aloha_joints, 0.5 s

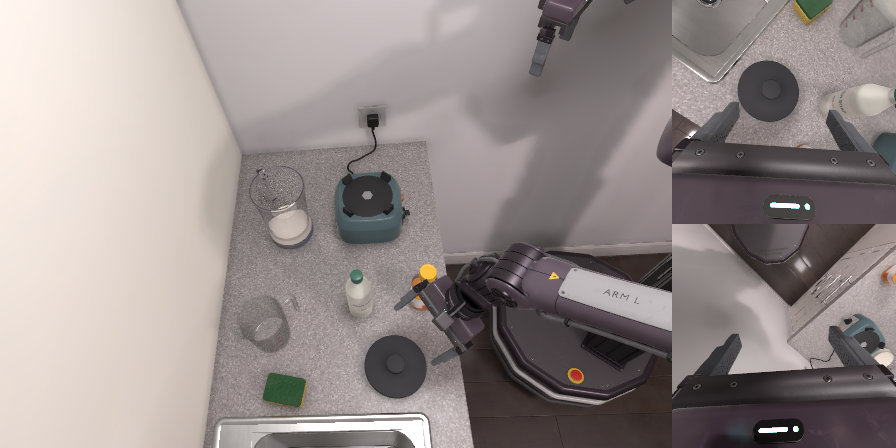R joints 162 -3 -126 105 -27 60 -151, 370 65 410, 0 0 -100, 0 100 0, 110. L joints 71 119 -102 123 -38 -33 -22, 296 576 139, 33 43 -84, 93 -31 21, 110. Torso joints 783. Camera 183 831 977, 40 -35 -85, -76 -64 -10
[1.239, 2.074, -1.786, 2.149, -0.658, -0.580, -0.379, 1.00, 2.822, -0.045, -2.195, 1.827, -0.472, 1.039, -2.630, 1.00, 0.783]

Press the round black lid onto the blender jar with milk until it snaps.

[1.341, 2.045, -1.965, 2.136, -0.589, -0.730, -0.683, 1.00, 2.822, -0.046, -2.195, 1.827, -0.472, 1.039, -2.630, 1.00, 0.783]
